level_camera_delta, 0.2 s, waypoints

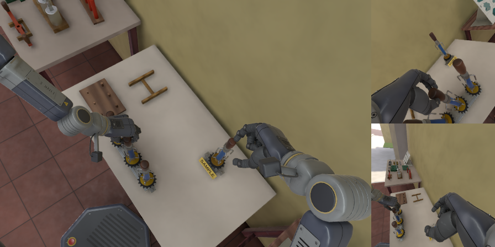R 175 554 174, -43 90 5, 12 0 99, 24, tips 15 20 124, 15 74 125, 7 43 74, -10 40 66, -22 39 60. L -113 889 302, 0 100 0, -95 0 -32, 21, tips 15 -30 124, 24 -65 125, 6 -66 125, -10 -41 57, -22 -41 52. Base. Camera 1946, 9 92 38, 99 -10 0

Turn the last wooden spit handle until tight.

R500500500500500500501t500500500i500499500m500500500r500500500l500500499 L500499500500550500485t504463483i497520493m500517492r499499499l500499499 B500500500
